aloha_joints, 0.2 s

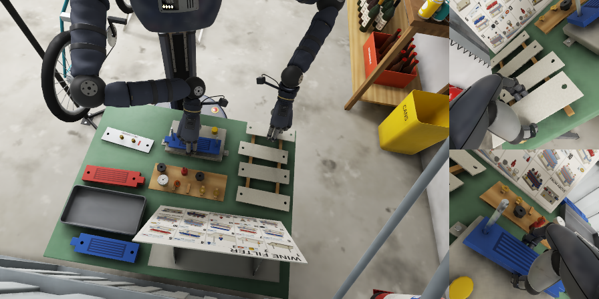R joints 64 14 -107 106 26 -96 123, 430 -12 836, 0 0 -100, 93 -36 0, 49, tips 14 15 124, 24 79 125, 6 79 125, -10 43 56, -22 42 51. L joints 13 70 -47 117 37 -38 33, 427 291 846, 0 0 -100, -92 38 0, 50, tips 15 -16 124, 23 -81 126, 6 -81 125, -10 -43 57, -22 -42 52. Torso joints 764. Camera 892 -66 1751, -41 16 -90, 21 97 8
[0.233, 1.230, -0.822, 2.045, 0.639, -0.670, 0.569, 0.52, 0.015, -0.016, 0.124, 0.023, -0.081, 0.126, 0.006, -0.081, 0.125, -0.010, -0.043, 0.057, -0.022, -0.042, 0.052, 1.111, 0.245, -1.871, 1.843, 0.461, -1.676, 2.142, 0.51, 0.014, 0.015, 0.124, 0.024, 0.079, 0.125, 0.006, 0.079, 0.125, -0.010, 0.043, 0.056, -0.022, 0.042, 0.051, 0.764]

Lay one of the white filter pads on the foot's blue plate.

[0.234, 1.229, -0.823, 2.045, 0.640, -0.670, 0.568, 0.37, 0.016, -0.046, 0.117, 0.022, -0.066, 0.124, 0.006, -0.067, 0.122, -0.010, -0.043, 0.057, -0.022, -0.042, 0.051, 1.110, 0.245, -1.872, 1.840, 0.458, -1.672, 2.140, 0.37, 0.013, 0.019, 0.124, 0.024, 0.077, 0.125, 0.006, 0.077, 0.125, -0.010, 0.042, 0.056, -0.021, 0.042, 0.051, 0.764]
